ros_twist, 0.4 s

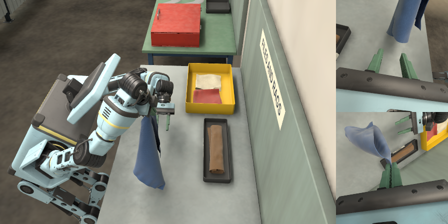R 535 -174 435, 21 40 -89, 13 89 43, 2. L 540 13 173, 0 -83 -56, -100 -1 0, 40. Base. Camera 706 -1136 1276, -9 75 -65, 100 9 -3

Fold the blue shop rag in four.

right_twist: {linear: {x: 0.000, y: 0.001, z: 0.000}, angular: {x: 0.07, y: 0.10, z: 0.03}}
right_gripper: {position: 0.000}
left_twist: {linear: {x: 0.000, y: 0.000, z: 0.000}, angular: {x: 0.00, y: 0.00, z: 0.00}}
left_gripper: {position: 0.040}
cmd_vel: {linear: {x: 0.000, y: 0.000}, angular: {z: 0.000}}
